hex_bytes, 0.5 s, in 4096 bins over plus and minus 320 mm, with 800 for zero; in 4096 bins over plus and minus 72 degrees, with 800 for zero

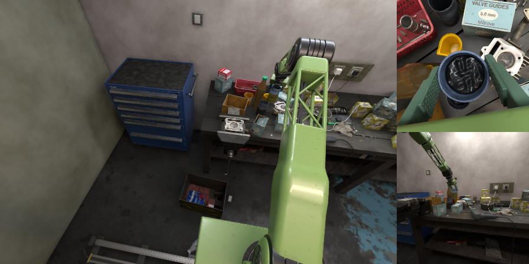R 586 772 1093, 23 88 40, 87 0 -49, 68. Base. Camera 995, 0 76 65, 100 0 0

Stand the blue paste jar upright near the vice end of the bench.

7476A761B81D7FE7CE696800800800
